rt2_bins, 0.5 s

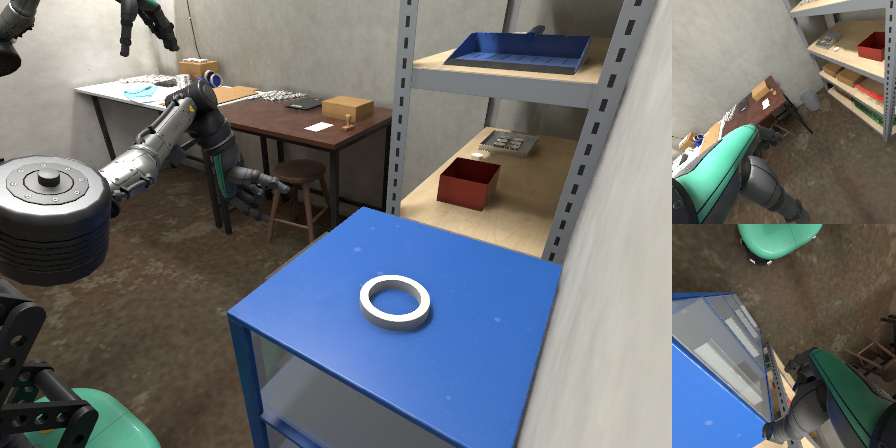R 469 -410 269, 43 -73 -52, -1 57 -82, 54, tips 15 0 124, 15 94 126, 6 44 74, -10 41 66, -21 40 59. L 532 -31 513, 0 0 -100, -100 0 0, 96, tips 15 12 123, 21 -106 124, 4 -106 125, -13 -107 122, -28 -104 102. Camera 2 -873 605, 71 48 -51, 56 -83 -1

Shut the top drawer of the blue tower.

1 128 128 128 128 128 128 112 128 128 128 128 128 128 128 128 128 128 128 128 128 128 128 128 128 128 128 128 128 0 128 128 128 128 128 128 128 128 128 128 128 128 128 128 128
